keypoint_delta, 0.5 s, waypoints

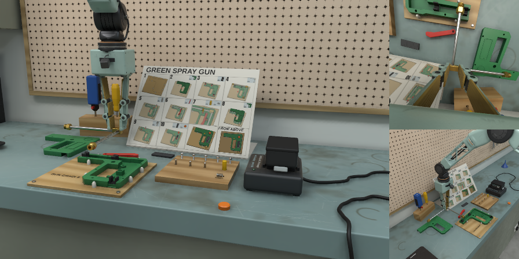R -259 263 1159, 1 100 3, -97 0 26, 30. Camera 349, 0 24 97, 100 -1 0

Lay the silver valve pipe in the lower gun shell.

R584493327471500500528500485
